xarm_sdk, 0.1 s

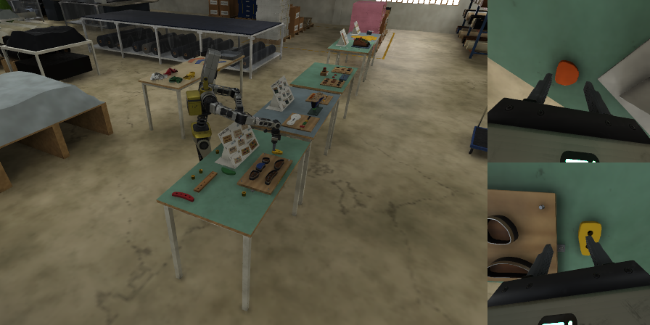R 518 -448 76, -1 0 -100, 41 91 0, 64. L 319 -70 57, 0 0 -100, -19 -98 0, 62. Base. Camera -250 -2461 1313, 21 81 -54, 97 -24 1
right.set_servo_cartesian([518.3, -448.3, 76.1, -179.9, -0.3, 155.6])
right.set_gripper_position(495)
left.set_servo_cartesian([319.2, -69.8, 57.0, -179.9, 0.0, -10.9])
left.set_gripper_position(476)
base.move(0.0, 0.0, 0.0)

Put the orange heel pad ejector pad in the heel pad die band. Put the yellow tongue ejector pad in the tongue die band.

right.set_servo_cartesian([545.8, -419.1, 64.2, -180.1, 0.2, 143.5])
left.set_servo_cartesian([319.2, -69.8, 56.9, -180.0, 0.0, -10.9])
